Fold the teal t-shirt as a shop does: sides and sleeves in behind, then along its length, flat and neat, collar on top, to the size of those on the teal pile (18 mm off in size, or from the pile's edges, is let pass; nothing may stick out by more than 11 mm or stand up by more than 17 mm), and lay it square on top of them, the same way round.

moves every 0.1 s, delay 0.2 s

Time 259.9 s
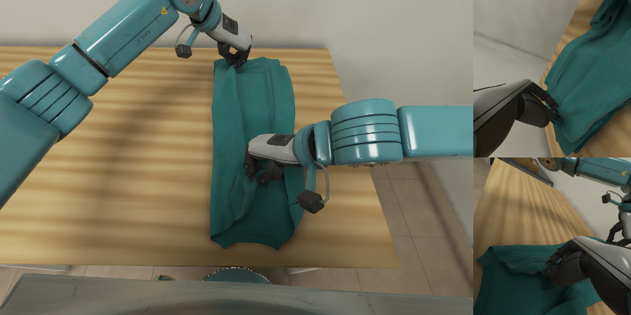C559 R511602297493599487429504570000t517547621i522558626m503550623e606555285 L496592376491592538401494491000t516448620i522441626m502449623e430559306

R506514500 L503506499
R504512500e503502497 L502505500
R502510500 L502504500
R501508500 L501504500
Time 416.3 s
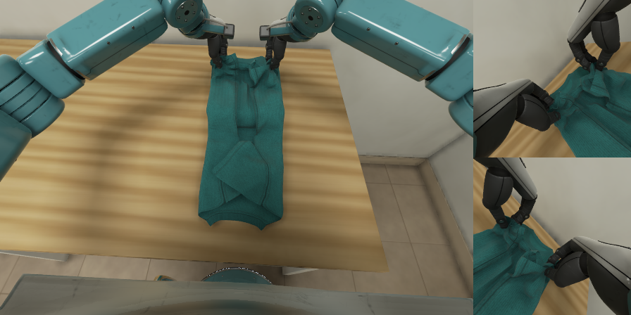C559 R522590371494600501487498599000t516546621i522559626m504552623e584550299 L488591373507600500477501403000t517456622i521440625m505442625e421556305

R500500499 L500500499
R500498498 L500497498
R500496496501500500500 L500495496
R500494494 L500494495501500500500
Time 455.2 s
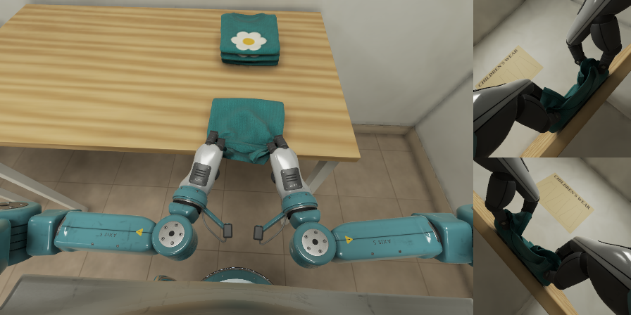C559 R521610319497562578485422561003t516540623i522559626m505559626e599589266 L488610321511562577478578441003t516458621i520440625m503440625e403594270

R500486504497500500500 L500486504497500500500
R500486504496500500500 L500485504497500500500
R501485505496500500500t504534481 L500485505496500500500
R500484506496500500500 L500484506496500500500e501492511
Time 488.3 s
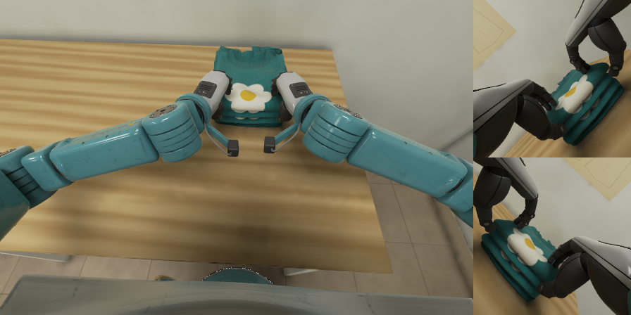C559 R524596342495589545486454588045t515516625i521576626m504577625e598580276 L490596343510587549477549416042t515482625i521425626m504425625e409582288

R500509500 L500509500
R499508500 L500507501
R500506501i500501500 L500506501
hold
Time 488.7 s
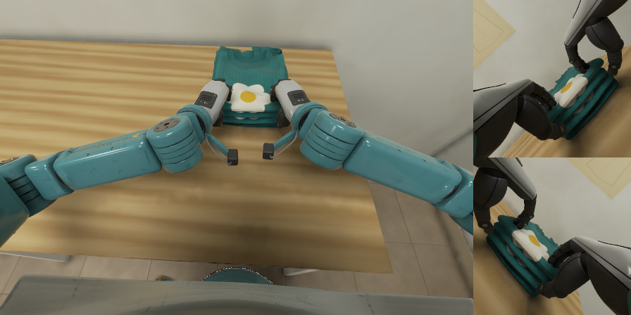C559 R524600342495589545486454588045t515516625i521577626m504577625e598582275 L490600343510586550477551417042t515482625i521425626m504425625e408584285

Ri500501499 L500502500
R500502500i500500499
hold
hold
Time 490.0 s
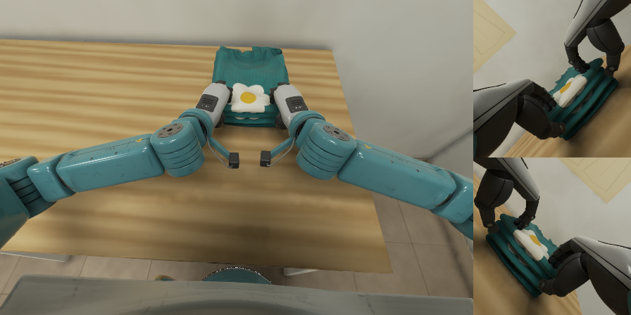C559 R523601342496585552486448584037t515523624i521575625m504574626e598584273 L491601343510585553477553419035t515477624i521428626m504427625e408585285

R499501499503500500500t500504500i500494500m500494500 L500500500502500500500t500501500i500502500m500502500
R500500499503500500500m500495500 L501499500502500500500t500495499i500504499m500502499
Rt500503500i500494500m500495500 L501499500502500500500t500498500i500503500m500502500
R500500500501500500500t500504500i500493499m500494499 Lt500496500i500506500m500505500
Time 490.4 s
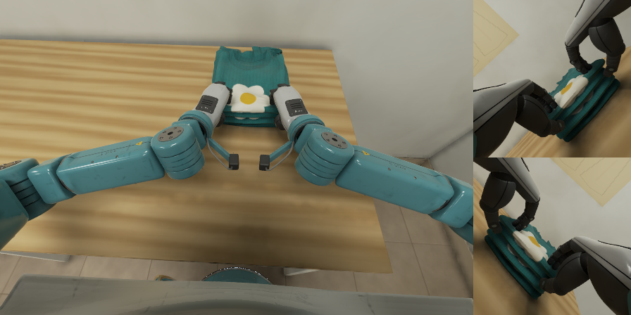C559 R523601342496583556486444582030t516526624i521571626m504570625e598585272 L491601343510583555477556420027t515473625i521432626m504431625e408585284

R499500500501500500500t500502500i500495500m500497500 L500499500501500500500
R499500500501500500500t500504499i500495499m500498499 L501499501501500500500t500496500i500506500m500505500
R500499500501500500500t499501500i500497500m500497500 L501499501501500500500m500505500
R500499501t499503500i500493499m500494499 Lt500496500i500506499m500505500
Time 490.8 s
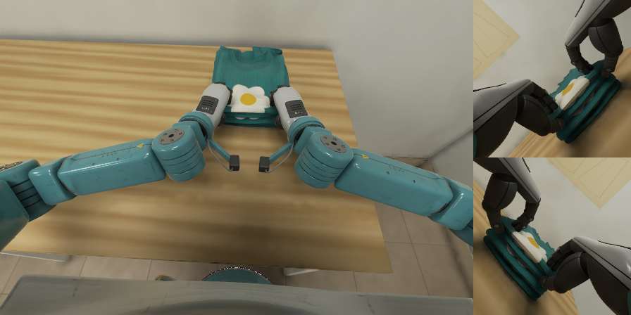C559 R523601342496581558486442580021t516530624i521566626m504566626e598585272 L491600344510582557477558422020t515470624i521436626m504435625e408586284

R500499501501500500500 L500499500501500500500t500496500m500505500
R499499501t500504500i500493499m500494499 L500498501t500495499i500506498m500502499
R499499500t500504500i500494500m500495500 L500499501501500500500t501488496i499510497m500504498
R500499500501500500500t500504500m500495500 L500499501t501482493i499514495m500506497
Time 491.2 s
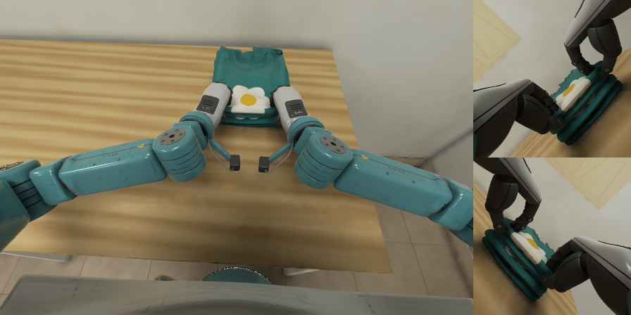C559 R523600342496581559486441579015t515532624i521562626m504562625e598585272 L491600344510581558477559422013t516467625i521440626m504439626e409586284

R500499500t500505500i500494500m500495500 L500499500t501483494
Rt500505500i500493500m500494500
Rt500506499i500492499m500493499 L500500500
R500500501t500507499i500491498m500492499
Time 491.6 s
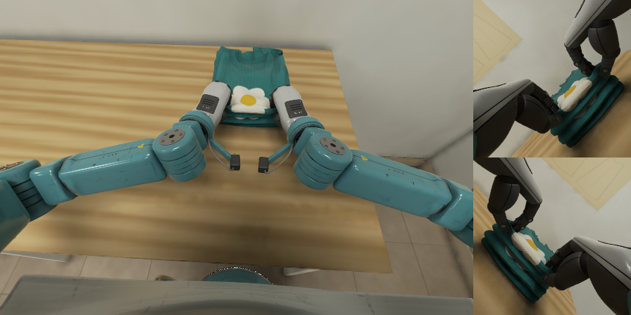C559 R523599342496580560486440579008t515535625i521558626m504558626e598586271 L491599344510580559477560423005t516462623i521443625m504442624e409586284

Rt500503499i500491497m500494498
Rt501511497i499491497m500495497 Lm500505498
Rt502519494i498487495m501492496
Rt502524491i497485494m501491495
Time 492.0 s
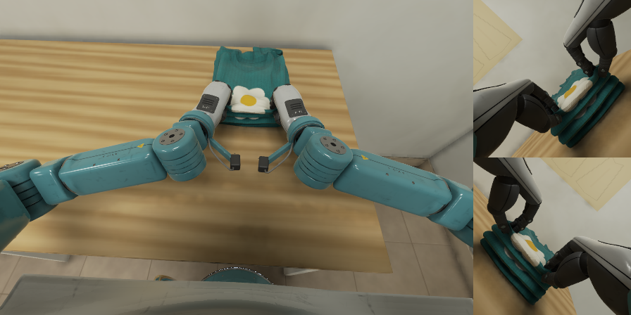C559 R523599342496580560486440579004t515534626i522551626m504555627e598585272 L491599344510580559477560423004t516462623i521443625m504442624e409586284

Lt501486495i499512496
hold
hold
Li499513495
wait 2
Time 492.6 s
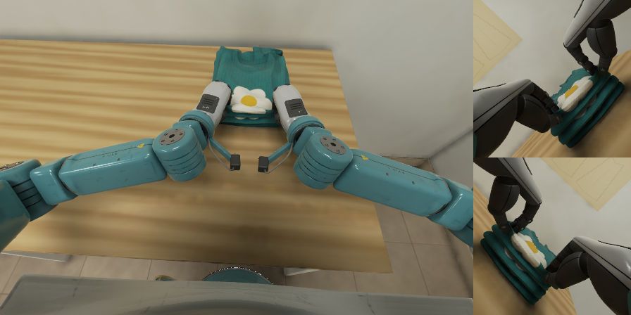C559 R523599342496580560486440579001t512536625i517551625m504552625e598585272 L491599344510580559477560423004t516462623i520443625m504443624e409586284

Li500513495
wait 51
R500501500 L500501499
R500501499 L500500498
R500501498 L500500498
R500501497 L499500497
R500500496 L499500496
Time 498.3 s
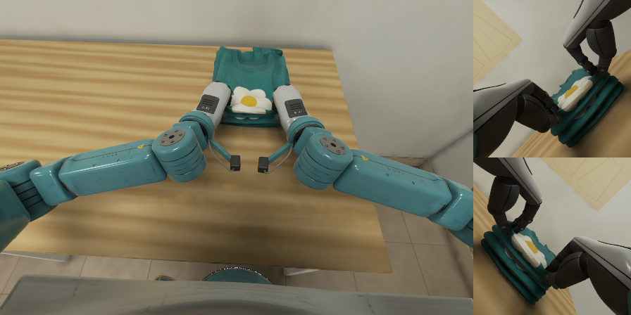C559 R523599342496580560486440579001t512536625i517551625m504552625e598586272 L491599344510580559477560423004t516462623i521443625m504443624e409586284

R500500495 L499500496
R500500495 L499500496
R499500495 L499500495
R499500495 L499500495
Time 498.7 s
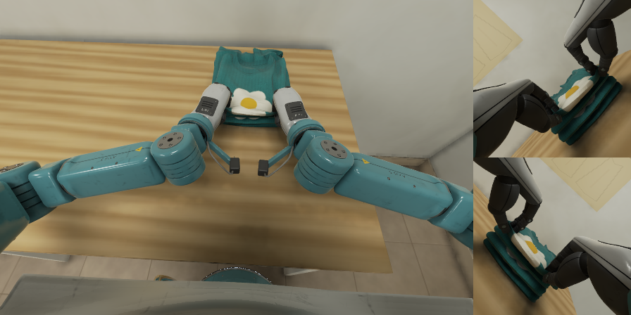C559 R522599340496580560486440579000t512536625i517551625m504552625e598586271 L491599342510580559477560423004t516462623i521443625m504443624e408586283

R499500495 L499500495
R500500495 L500501495
R500500496 L500501496
R500500496 L500500496
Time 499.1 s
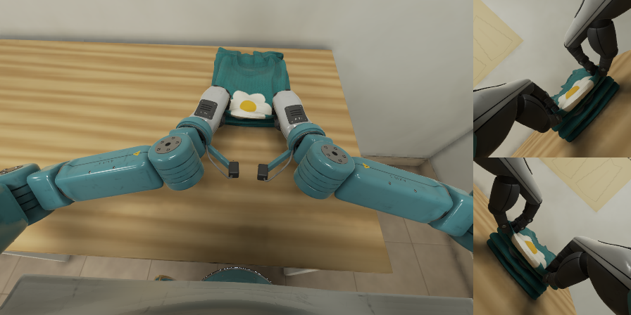C559 R522599338496580560486440579000t512536625i517551625m504552625e598587270 L491599340510580559477560423004t516462623i521443625m504443624e408587282

R499500497 L499500497
R499500497 L499500497
hold
R500500499 L500500499
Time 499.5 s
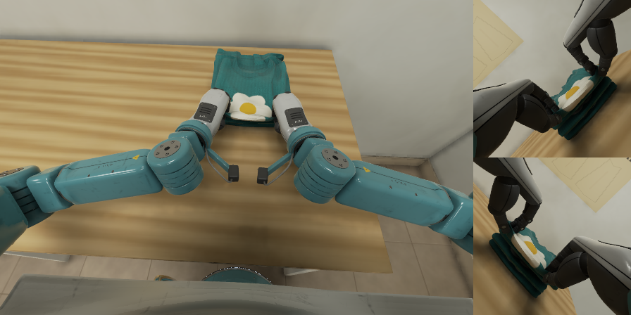C559 R522599336496580560486440579000t512536625i517551625m504552625e598587270 L491599338510580559477560423004t516462623i521443625m504443624e408587282

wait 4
L500501499
L500500498
L500500497
Rm500494497 L499500497
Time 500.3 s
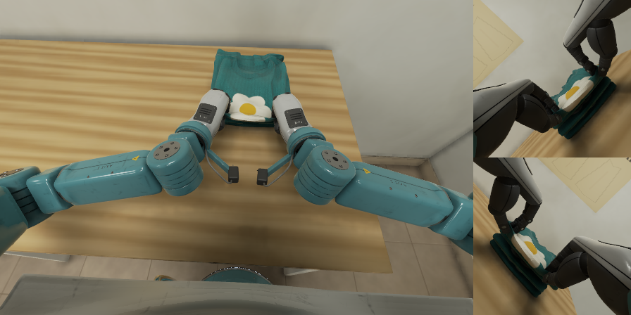C559 R522599336496580560486440579000t512536625i517551625m504552625e598587269 L491599338510580559477560423004t516462623i521443625m504443624e408588281

R500501499t504517494i503490496m500497498 L499501498t501490497i499509497m501503499
Rt503509497i503496498m500501499 L500502499t500499500i500501499m500499500
R500502499t502498499i503509500m500509500 L500502499t499506501i500495500m500495501
Rt502504499i502507500m500504500 L500502499i501496500m500496501
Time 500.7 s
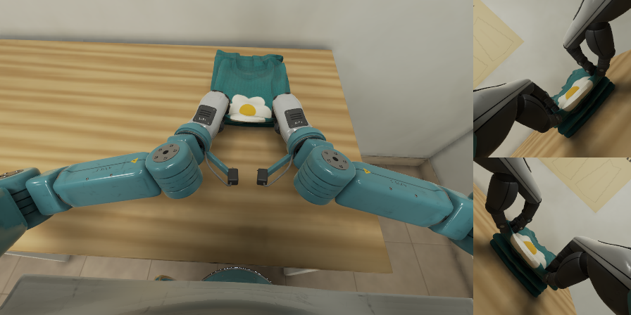C559 R522599336496580560486440579000t513536625i518550625m504551625e598587269 L490599337510580559477560423004t516462623i521443625m504443624e407588281

R500502499t502498499i502515500m500508501 Lt499510501i500491500m500492501e498498502
Rt501492500i501514499m500509501 Li500494500m500495500
Rt500492500i500509500 L500500500t500504500i500496500
Ri499503500m500505500
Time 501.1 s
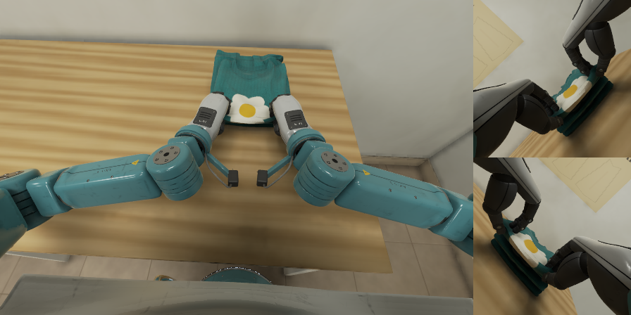C559 R522600335496580560486440579006t515536624i521557625m504558625e598588269 L490600336510580559477560423015t515468624i521438625m504438626e407588281

Rm500501500
Rt500497500i500501500m500502500 Lt500502500i500498500m500498500
Rt500496500i500502500m500503500 L499500500t500503500m500497500
R501499499t500497500 Li500498500
Lm500499500
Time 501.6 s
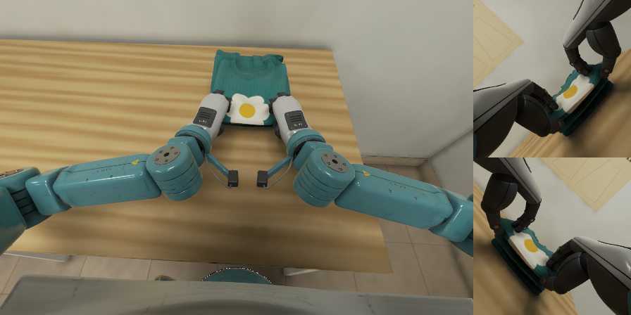C559 R522600335496580560486440579022t515528624i521566625m504566625e598588269 L490600336510580559477560423023t515472624i521434625m504434625e407588281

R500500500t500497500i500503500m500502500 L500499499t500502500i500498500m500498500
R500499500m500502500 Lt500502500i500498500
R500497499t500499500i500501500m500501500 L500497499t500501500i500499500m500499500
R500495497 L500495497
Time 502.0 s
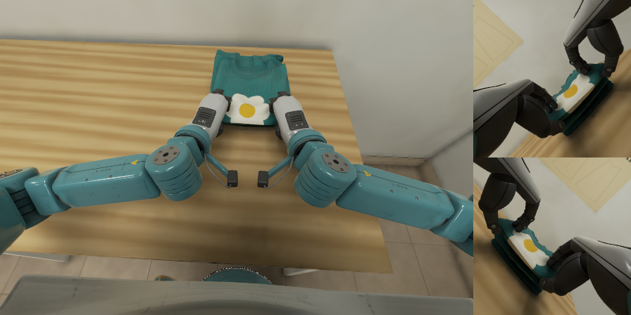C559 R522599335496580560486440579028t515525624i521568625m504569625e598588269 L490599336510580559477560423028t515475624i521432625m504431625e407588281

R500494494 L500493494
R500492493e501497503 L500492493
R499489493 L499490493
R499486496499499500500 L500486496499501500500
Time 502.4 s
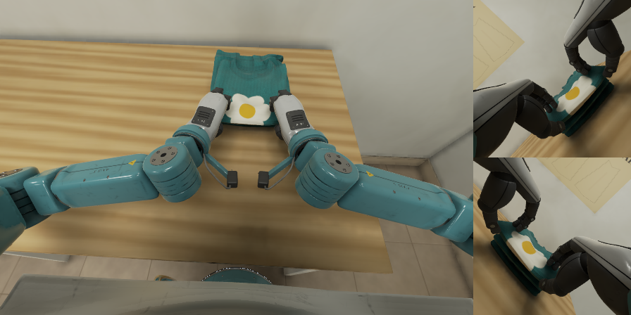C559 R522597334496580560486440579031t515524624i521569625m504570625e598588269 L490598335510580559477560423030t515476624i521431625m504430625e407587281

R500484499497499500500 L500483499497501500500
R501481503494499500500 L500480503495501500500
R500478507493498500500 L500479507493501501500e504485516
R500482510492498500500 L501482510492502501500e503484516
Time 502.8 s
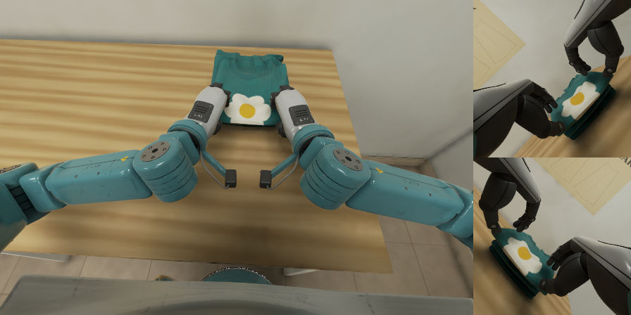C559 R522592332496581558486442580030t515524624i521569625m504570625e598586271 L490592333511581557477558422030t515476624i521431625m504430625e408586283

R501488512492498500500 L501488511493502501500e502487513
R500493515493498500500 L501493515494501500500
R500496518494499500500 L501496519494501500500
R500498523494499500500 L502498524494501500500
